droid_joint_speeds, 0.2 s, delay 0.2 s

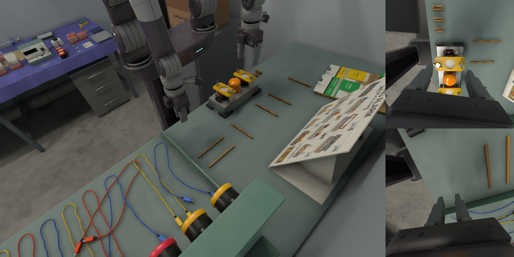R joints 3 10 39 114 1 17 94, 341 -202 101, 0 0 -100, 99 -14 0, 27. L joints -4 0 33 116 1 31 -98, 348 168 174, 0 -1 -100, 98 -19 0, 77. Torso joints 766. Base. Camera 807 -448 618, -56 34 -75, 64 76 -13

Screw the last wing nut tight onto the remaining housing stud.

[0.00, 0.00, 0.00, 0.00, 0.00, 0.00, 0.00, 0.72, 0.41, -0.09, -0.02, 0.07, 0.01, 0.03, -0.07, 0.12, 0.000, 0.000, 0.000, 0.00]
